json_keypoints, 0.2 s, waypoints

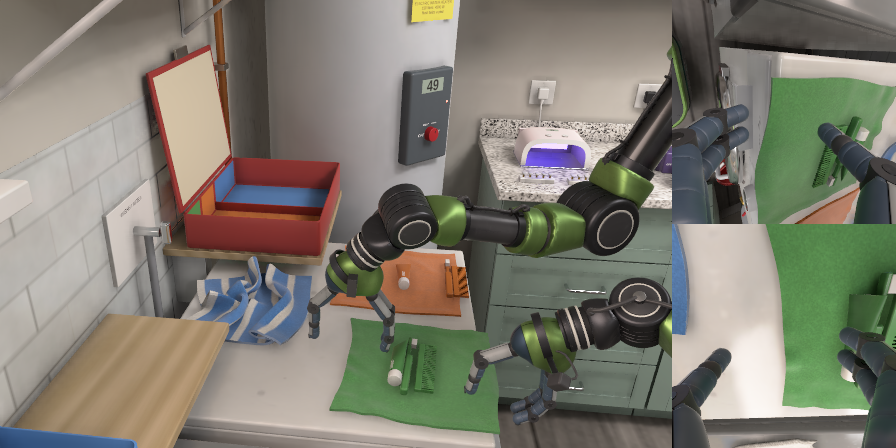R 634 -8 54, 4 0 -100, -100 0 -4, 101, tips 0 -59 146, 12 59 146, -12 59 147. L 405 85 30, 46 0 -89, 89 0 46, 64, tips 0 41 145, 12 -41 147, -12 -41 147. Base. Camera 561 791 628, 11 -90 -42, -99 -13 1
{"right": {"points": [628.8, -7.2, 173.8, 694.6, -7.9, 56.6, 573.8, -7.7, 51.2], "thumb": [0.0, -59.4, 145.5], "index": [11.5, 58.6, 146.3], "middle": [-11.5, 58.5, 146.8]}, "left": {"points": [349.8, 85.6, 136.2, 442.6, 85.3, 49.2, 367.7, 84.9, 10.2], "thumb": [0.0, 40.9, 145.3], "index": [11.5, -40.5, 146.6], "middle": [-11.5, -40.8, 146.8]}, "base": [0.0, 0.0, 0.000]}

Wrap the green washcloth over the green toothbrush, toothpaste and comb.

{"right": {"points": [633.1, 0.7, 163.0, 699.6, 0.2, 46.2, 579.0, 0.5, 40.0], "thumb": [0.0, -59.5, 145.5], "index": [11.5, 58.2, 146.4], "middle": [-11.5, 58.2, 146.9]}, "left": {"points": [334.6, 85.1, 121.4, 430.9, 85.2, 38.4, 358.0, 85.1, -3.6], "thumb": [0.0, 40.9, 146.3], "index": [11.5, -39.9, 146.6], "middle": [-11.5, -40.3, 146.7]}, "base": [0.1, -0.1, 0.000]}
